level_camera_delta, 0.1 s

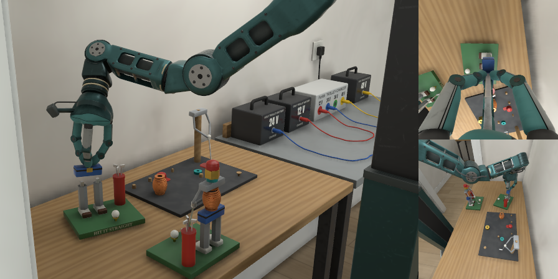R -271 455 1102, -10 99 -6, -3 6 100, 5, tips 0 -12 153, 10 6 153, -7 4 152. Camera 606, 1 34 94, 100 -2 0

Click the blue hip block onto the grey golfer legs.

R500512499500500500495t501510495i489489492m505497497
